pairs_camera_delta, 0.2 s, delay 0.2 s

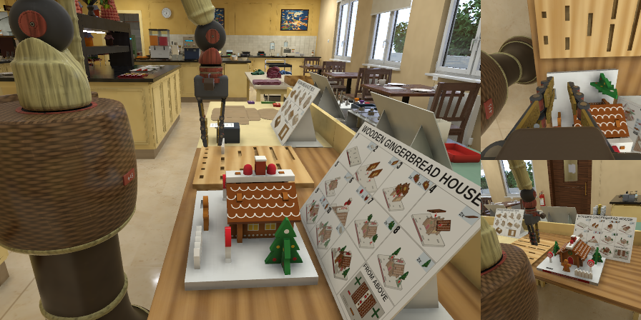R -81 -63 904, -1 94 34, 100 -1 6, 27. Base. Camera 445, 1 -94 -35

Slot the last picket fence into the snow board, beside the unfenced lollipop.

position x=+2 y=-30 z=+101 rotation rx=+0.5 ry=+0.5 rz=+0.1 | base forward=+0 left=+0 turn_left=+0.0
